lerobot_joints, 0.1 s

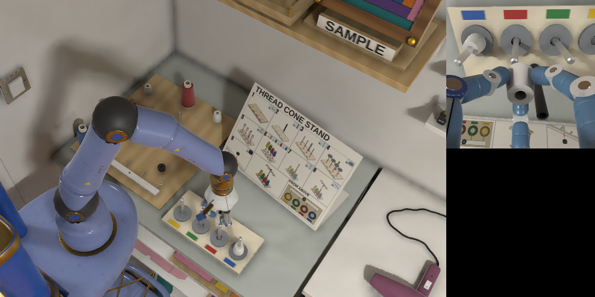R joints 50 18 6 122 -2 40 -102, 324 -266 155, 1 0 -100, 51 86 0, 25, tips 0 -21 146, 18 10 147, -17 10 147. Torso joints 581. Base. Camera -275 -647 1439, 50 32 -80, 59 -81 4
{"j1.pos": 50.4, "j2.pos": 17.9, "j3.pos": 5.8, "j4.pos": 122.3, "j5.pos": -2.4, "j6.pos": 39.5, "j7.pos": -102.3, "grip.pos": 17, "thumb_x.pos": 0.0, "thumb_y.pos": -20.7, "thumb_z.pos": 146.5, "index_x.pos": 17.5, "index_y.pos": 10.0, "index_z.pos": 146.7, "middle_x.pos": -17.3, "middle_y.pos": 9.9, "middle_z.pos": 146.6, "t1.pos": 581.3, "forward.pos": 0.0, "left.pos": 0.0, "turn_left.pos": 0.0}

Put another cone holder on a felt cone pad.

{"j1.pos": 51.2, "j2.pos": 18.6, "j3.pos": 5.6, "j4.pos": 122.5, "j5.pos": -2.5, "j6.pos": 38.6, "j7.pos": -103.2, "grip.pos": 7, "thumb_x.pos": 0.0, "thumb_y.pos": -9.7, "thumb_z.pos": 141.4, "index_x.pos": 4.4, "index_y.pos": 1.4, "index_z.pos": 139.7, "middle_x.pos": -4.1, "middle_y.pos": 1.4, "middle_z.pos": 139.6, "t1.pos": 581.3, "forward.pos": 0.0, "left.pos": 0.0, "turn_left.pos": 0.0}
